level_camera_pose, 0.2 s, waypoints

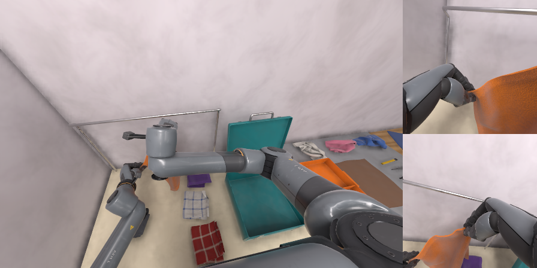R -158 397 377, -31 92 25, 16 -21 96, 0, tips 17 37 124, 24 51 125, 6 51 126, -13 48 121. L -288 574 350, 31 65 70, 87 11 -49, 0, tips 16 -38 124, 24 -52 125, 6 -51 125, -13 -48 121. Base. Head -10 45. Camera 802, 0 71 71, 100 0 0
R461599344469592525516479596000t500500500i500500500m500500500r500500500 L428643337531565570587511451000t500500500i500500500m500500500r500500500 B500500500 E500500

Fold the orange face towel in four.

R462602344468592524513479597000t502522492i499488495m500492495 L425642337531566568586511451001t503476490i499514494m500506497r499499500
